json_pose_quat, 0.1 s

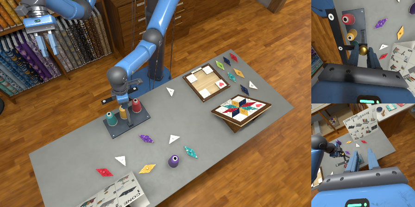R 757 -38 1462, 55 47 -69, 64 -77 -1, 28. L 708 207 1176, 0 1 -100, 77 64 1, 27. Base. Camera 1051 524 2005, -43 -19 -88, -42 91 1
{"right": {"position": [0.757, -0.038, 1.462], "rotation": [0.137, -0.864, -0.312, -0.369], "gripper": 0.028}, "left": {"position": [0.708, 0.207, 1.176], "rotation": [0.000, 0.425, 0.905, 0.003], "gripper": 0.027}, "base": [0.000, 0.000, 0.000]}

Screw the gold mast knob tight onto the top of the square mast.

{"left": {"position": [0.709, 0.207, 1.175], "rotation": [-0.003, 0.626, 0.780, 0.000], "gripper": 0.000}}
